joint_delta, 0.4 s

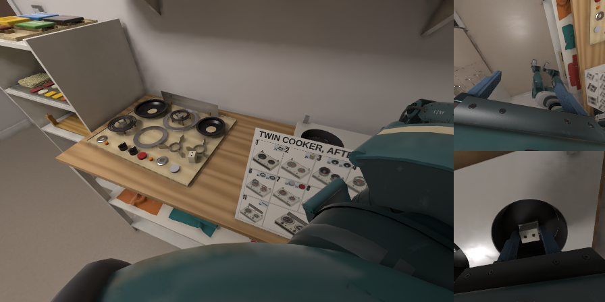R joints 95 99 -132 44 -62 64 -5, 137 -788 65, 1 -1 -100, -83 -55 0, 43. L joints -4 133 35 104 139 -102 34, 328 295 493, 0 0 -100, 0 -100 0, 110. Torso joints 494. Base. Head -34 46. Camera 96 -46 563, 58 -39 -72, -56 -83 0

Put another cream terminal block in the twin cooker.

R448553719552361604540500 B500500500
